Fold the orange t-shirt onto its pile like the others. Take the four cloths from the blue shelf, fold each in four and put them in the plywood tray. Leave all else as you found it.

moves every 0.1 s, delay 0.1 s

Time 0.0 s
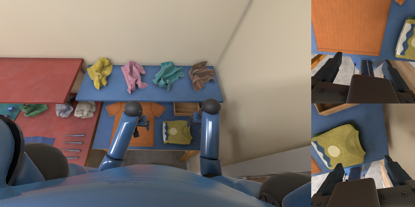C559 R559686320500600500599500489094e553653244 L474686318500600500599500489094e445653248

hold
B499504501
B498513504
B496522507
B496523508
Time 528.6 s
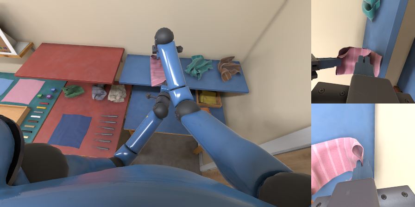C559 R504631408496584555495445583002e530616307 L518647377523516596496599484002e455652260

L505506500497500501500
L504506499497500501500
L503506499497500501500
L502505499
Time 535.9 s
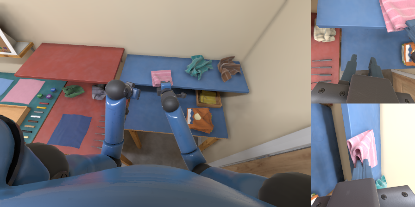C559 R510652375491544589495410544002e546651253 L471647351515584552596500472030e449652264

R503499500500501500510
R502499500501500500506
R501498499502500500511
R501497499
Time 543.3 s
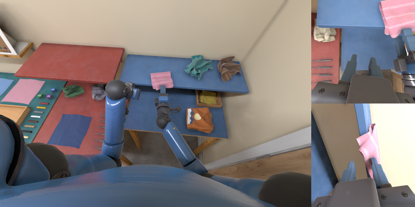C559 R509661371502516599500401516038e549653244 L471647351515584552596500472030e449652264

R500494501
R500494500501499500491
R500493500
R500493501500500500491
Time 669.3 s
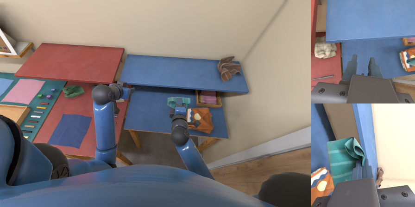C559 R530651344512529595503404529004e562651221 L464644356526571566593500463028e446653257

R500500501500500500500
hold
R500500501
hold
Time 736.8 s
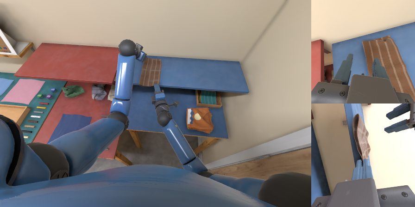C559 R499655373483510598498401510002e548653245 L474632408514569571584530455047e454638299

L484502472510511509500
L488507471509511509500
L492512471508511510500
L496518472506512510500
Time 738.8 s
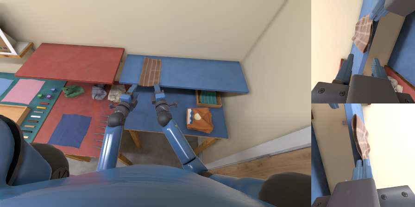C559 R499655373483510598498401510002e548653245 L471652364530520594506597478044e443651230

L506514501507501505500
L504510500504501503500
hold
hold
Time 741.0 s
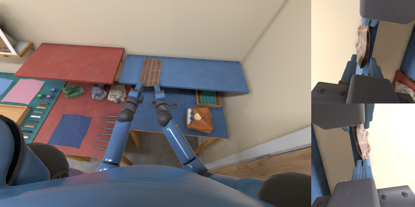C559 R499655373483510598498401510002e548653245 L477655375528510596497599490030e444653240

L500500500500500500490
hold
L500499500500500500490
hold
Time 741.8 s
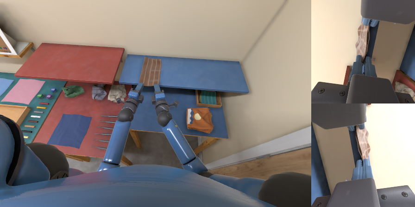C559 R499655373483510598498401510002e548653245 L477655375528510596497599490003e444653241

hold
hold
L500500500
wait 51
R501498494497500500500 L501498494497500500500
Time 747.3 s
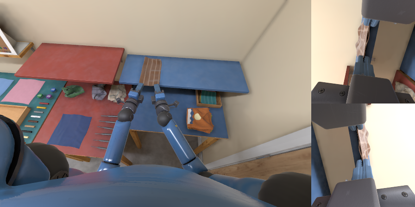C559 R499655373483510598498401510002e548653245 L477655375528510596497599490003e444653241

R501496487495500500500 L501496488495500501500
R501496484494500501500 L501495485494500501500
R501495485494501501500 L502496485494501501500
R502496486494501500500 L502496486494501501500
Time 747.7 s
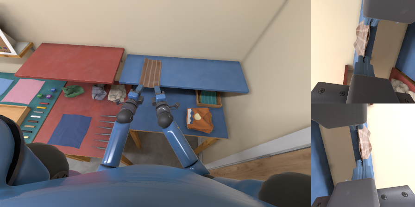C559 R500653367484518597499402518002e550653242 L477654369528519594496598481003e443652237

R502497488494500500500 L502496488495500500500
R501498493 L501498493497500500500
R500499498
hold
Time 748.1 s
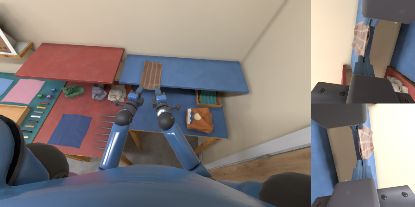C559 R500653363483523596499403524002e551653240 L478653366528524593495597476003e442652235

hold
hold
R506498488494501501500 L506498488494500500500
R511497477489501502500 L512497476489500501500
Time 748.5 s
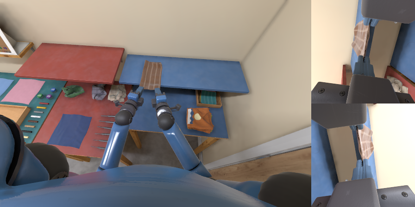C559 R501652361484527595500404527002e552653238 L479652363528527592496596473003e442652234

R513497473488500501500 L513496473488500502500
R513497475488500501500 L512497475488501501500
R511498478487500502500 L511498477487501501500
R509499480487501501500 L510499480487500501500
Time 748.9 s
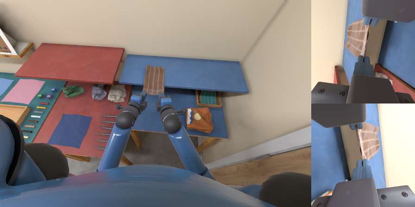C559 R507651350483544588502411545002e555653234 L484651353528545585493589455003e439652233

R507499482488501501500 L508499482487500501500
R506500483488500502500 L507500483488500501500
R506500484489500501500 L506500484490500501500
R506500485492500500500 L506500485492500501500
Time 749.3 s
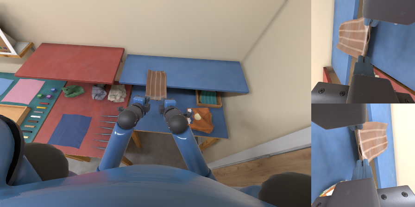C559 R510651342483558579504420560002e555653233 L487651344527559576492580440003e439652236

R504500487493500501500 L505501487493500501500
R503501489494500501500 L504501489494501501500
R502501494496500500500 L502501494496500500500
L500501498498500500500
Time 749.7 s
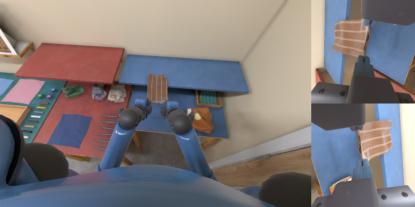C559 R511651338482565574505425566002e555653233 L489651340526566571491574434003e439652238

L500500500
hold
hold
hold
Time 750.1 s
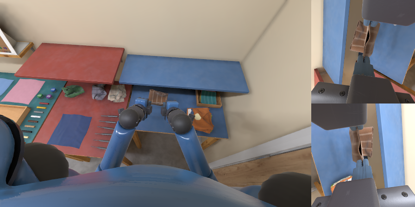C559 R511652338482565574504425567002e555653233 L489651340526566570491574433003e440652238

hold
hold
hold
hold
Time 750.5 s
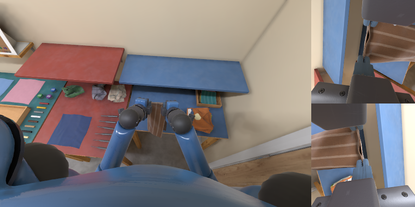C559 R511651338482565574504425566002e555653233 L489651340526566570491574433003e440652238

hold
hold
hold
hold
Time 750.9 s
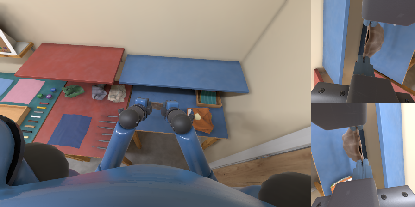C559 R511651338482565574504425566002e555653233 L489651340526566570491574433003e440652238

hold
hold
hold
hold
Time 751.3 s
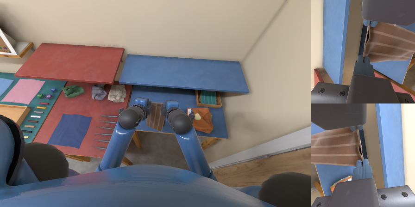C559 R511651338482565574504425566002e555653233 L489651340526566570491574433003e440652238

hold
hold
hold
hold
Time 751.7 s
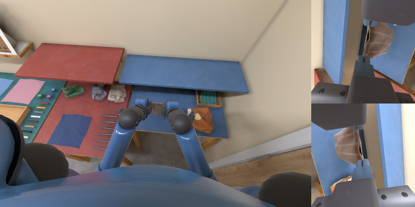C559 R511651338482565574504425566002e555653233 L489651340526566570491574433003e440652238

hold
R501493504501500500500 L500493504501500500500
R501485509 L501486509502500500500
R501483512501500500500 L502483512502500500500
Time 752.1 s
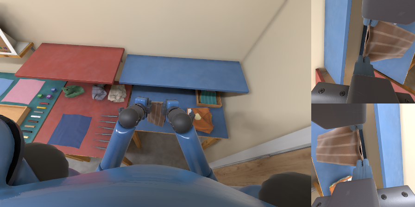C559 R511648340482564575504425566002e553653236 L489648342526565571491575435003e441653241

R501485513502500500500 L501484513502500500500
R501485514502500500500 L501485515
R502485515502500500500 L501485515502500499500
R502486516502500500500 L502486516
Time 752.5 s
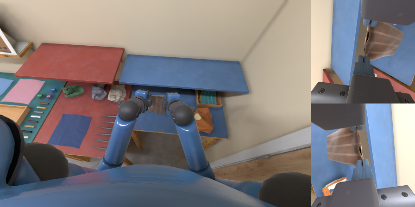C559 R512642346482562576504423563002e550653243 L490642348527563573492577437003e445653248

R502487517502500500500 L502487517502500500500
R502488518502500500500 L502488518502500500500
R502489519502499500500 L502488519502500500500
R502488521 L502488521502500500500
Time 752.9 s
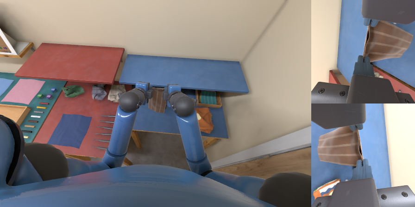C559 R513636354482560578504421561002e547652251 L491636356527561575492579439003e450653257

R502488523502500500500 L502488523
R503488525 L502489525502500500500
R503489526501500500500 L503489526
R503492527502500499500 L503492527502500500500
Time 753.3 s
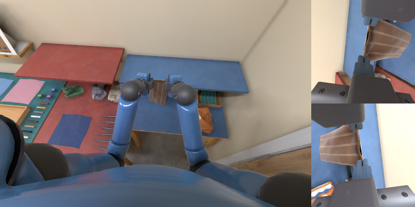C559 R514632363482558579504420560002e545650258 L492632366527559576491580441003e453651265

R503494527 L503494526
R502496525 L503497525
R503499524499500500500 L502498524
R503500523 L502499524499500500500
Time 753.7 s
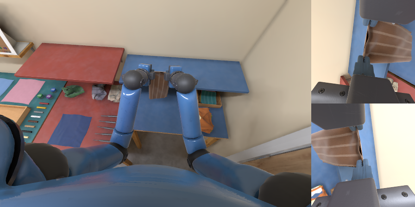C559 R515630375482557580503419559002e543647268 L493630377527558577492581442003e456649275

R502500523499500501500 L502500524
R502500524 L503500523499499500500
R502499524499500500500 L503500523498499500500
R503499523 L502499523
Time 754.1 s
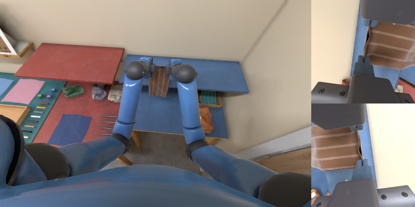C559 R516630386482559579504420560002e543644276 L494630388526560576492580440003e458645284

R503500523499500500500 L502499523499500500500
R502500522498500500500 L502499523
R502499522 L502499523499500500500
R503499523499500500500 L502500522
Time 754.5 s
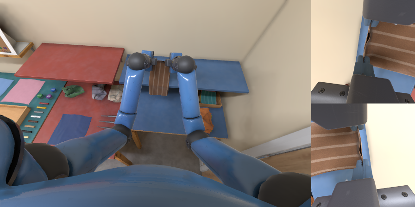C559 R517630397482560578504422562002e542639285 L495630399526561575492578438003e460641292

R503500522 L502500522499500500500
R502500522499500500500 L503500522499500500500
R502499522 L503499522499500500500
R503499521499500501500 L502499521499500500500
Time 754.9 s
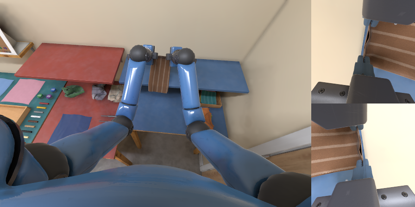C559 R518630407482562577504423563002e542634292 L496630409526563573492577437003e461636300

R503500521498500501500 L502500521499500500500
R502500521 L502500521499500500500
R502499519 L502499519499500500500
R501499511 L501499511
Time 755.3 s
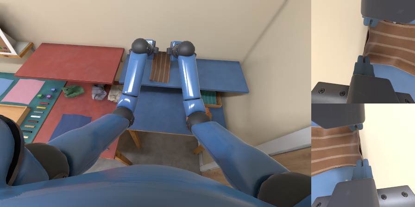C559 R520630416481563575504424565002e542627300 L497630419526564572492576436003e462630307

L500499503
hold
R500499498
R500500499499500500500
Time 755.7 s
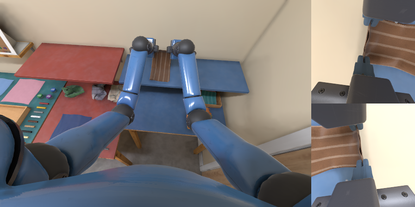C559 R520630418481563576504424564002e543625302 L498630421526564572492576435003e463628310

hold
hold
hold
R500499498 L500500499
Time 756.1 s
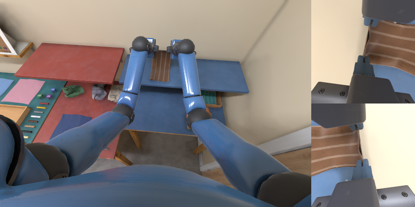C559 R520630418481563575504424565002e542625302 L498630421526564572492576435003e463628309

R499502492 L499502492
R498505485501500499500 L498505484501500500500
R498507481 L498507481
R497507481501501500500 L498507481501500500500
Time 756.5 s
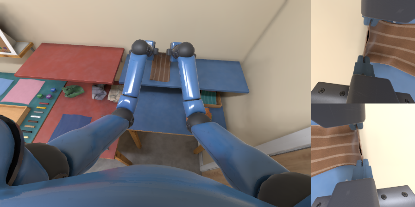C559 R519632413482563576504424564002e542629297 L497632415526564572492576436003e462632305

R497508482501501500500 L498508482502501500500
R498509482501500499500 L498509482
R498509482502500499500 L498509482502500500500
R498509481503500500500 L498509482503500500500
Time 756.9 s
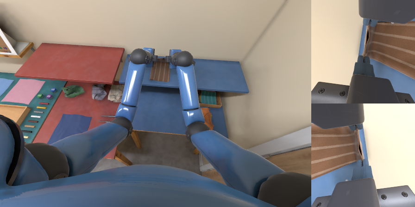C559 R518636406483562577504422563002e542634292 L496636408527562574491578438003e460637299

R498509481503500500500 L498509481503500500500
R498509481503500500500 L498509481503500500500
R498510481503500500500 L498509482503500500500
R498510483503500500500 L498509483503500499500
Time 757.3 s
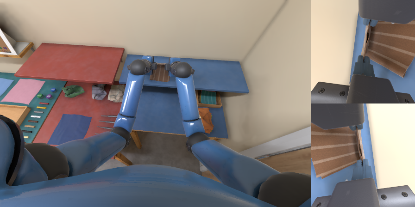C559 R517640398483558580504420559002e543641282 L495640400527558577491581442003e458643289

R498509485502500499500 L499509485
R498509487502500499500 L499509486502500500500
R498509488502500500500 L498508487503500500500
R499508488503500500500 L498509488502500500500
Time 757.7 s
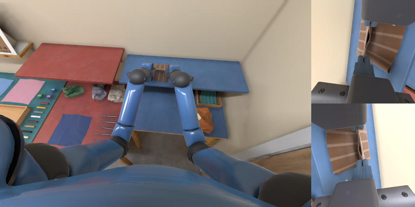C559 R516645390483555582503417556002e544646272 L494645393527555579492583445003e455648278

R499507488 L499508489502500500500
R499507489502500500500 L500507489502500500500
R499507491502500500500 L499506490502500500500
R499506491503499500500 L499506492502500500500
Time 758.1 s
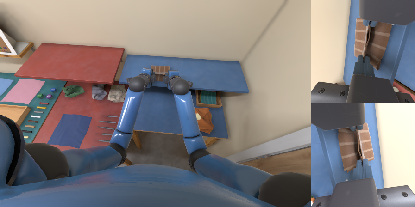C559 R516648386483552584503415553002e545648265 L494648388527552581492585448003e454650272

R499505492 L499506493503500499500
R499505493502500500500 L499506493
R499505494503500499500 L499504493502500500500
R499504494 L499503494503500500500
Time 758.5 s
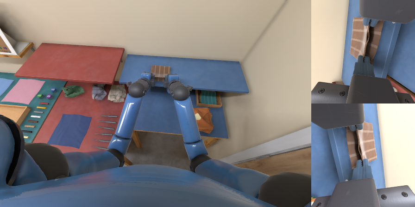C559 R516650383483549586502413550002e546650260 L493650385528549582493587451003e452651267

R500502496501500500500 L500502497
hold
hold
L500500500
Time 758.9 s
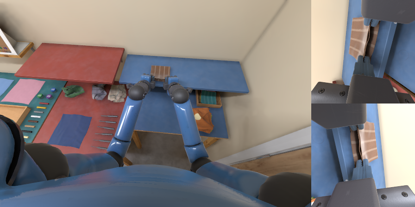C559 R516651382483548586502413549002e546650259 L493651384528548583493587452003e452652265

R500499501500500500510 L500500500500500500506
R500498500500500500506 L500499499
R500497499500500500511 L500497499500500500511
R500497499 L500496499
